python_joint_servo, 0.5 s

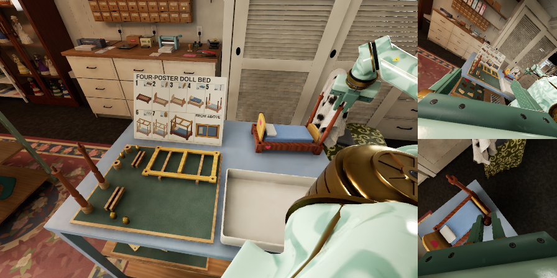R joints 101 124 -83 89 -139 99 16, 151 -789 228, 7 -40 -91, -99 -16 -1, 18. L joints -3 52 56 111 -80 104 -55, 353 405 369, 49 -86 -14, -78 -51 36, 110. Torso joints 318. Base. Head -48 40. Camera 130 -63 544, 51 -57 -64, -74 -67 0
right.servo_j([1.766, 2.158, -1.455, 1.548, -2.427, 1.721, 0.272])
right.gripper.move(0.018)
left.servo_j([-0.056, 0.902, 0.970, 1.943, -1.404, 1.812, -0.952])
left.gripper.move(0.110)
torso.move(0.318)
base.move(0.000, 0.000, 0.000)
head.move(-0.838, 0.697)

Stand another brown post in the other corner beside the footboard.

right.servo_j([1.785, 2.165, -1.499, 1.555, -2.422, 1.686, 0.296])
right.gripper.move(0.000)
